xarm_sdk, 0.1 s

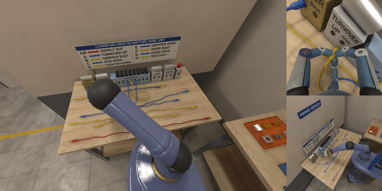R 640 300 60, 73 25 -64, 33 -94 1, 10, tips 0 -14 132, 9 5 132, -12 8 132. Base. Head -12 52. Camera 14 135 711, 60 -13 -79, -21 -98 0
arm.set_servo_cartesian([640.1, 299.9, 60.0, 178.9, -50.4, 20.0])
arm.set_gripper_position(59)
arm.move_thumb(0.0, -13.8, 132.2)
arm.move_index(9.3, 5.2, 131.9)
arm.move_middle(-11.9, 8.0, 132.3)
base.move(0.0, 0.0, 0.0)
head.move(-12.0, 52.0)

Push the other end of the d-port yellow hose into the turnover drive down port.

arm.set_servo_cartesian([648.8, 301.1, 61.8, 179.2, -51.0, 17.3])
arm.set_gripper_position(1)
arm.move_thumb(-1.0, -1.8, 123.2)
arm.move_index(7.5, 4.9, 131.5)
arm.move_middle(2.0, -6.2, 117.3)
